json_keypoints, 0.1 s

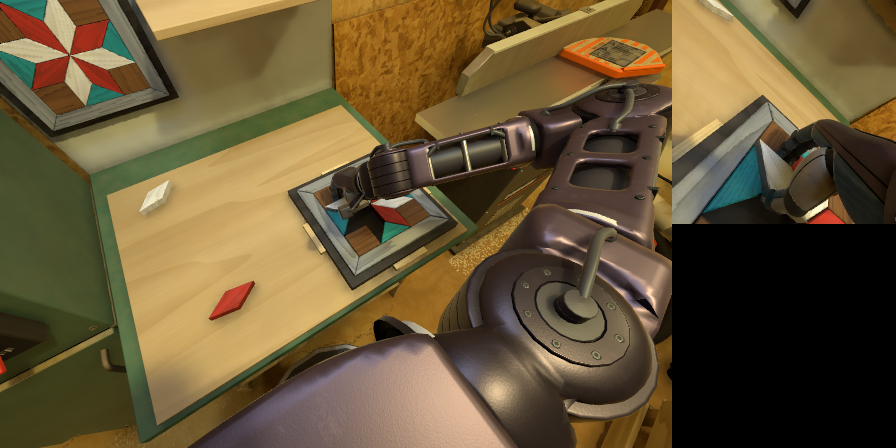R 393 -239 47, 0 0 -100, 100 1 0, 33, tips 13 15 104, 20 60 105, 5 60 105, -9 36 47, -18 35 43. Base. Head -32 58. Camera 109 -39 524, 45 -28 -85, -53 -85 0
{"arm": {"points": [393.4, -238.6, 167.1, 366.9, -238.9, 47.1, 419.6, -238.3, 47.1], "thumb": [13.0, 15.1, 104.4], "index": [20.2, 60.4, 105.3], "middle": [5.1, 60.3, 105.1], "ring": [-8.9, 35.8, 46.9], "little": [-18.3, 34.7, 43.1]}, "base": [0.0, 0.0, 0.000], "head": [-0.557, 1.013]}

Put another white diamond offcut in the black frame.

{"arm": {"points": [393.8, -238.0, 167.5, 374.7, -238.2, 47.5, 412.6, -237.7, 47.5], "thumb": [12.9, 24.0, 102.4], "index": [19.2, 56.3, 104.3], "middle": [5.1, 56.3, 104.1], "ring": [-8.6, 35.5, 46.8], "little": [-17.8, 34.3, 43.5]}}
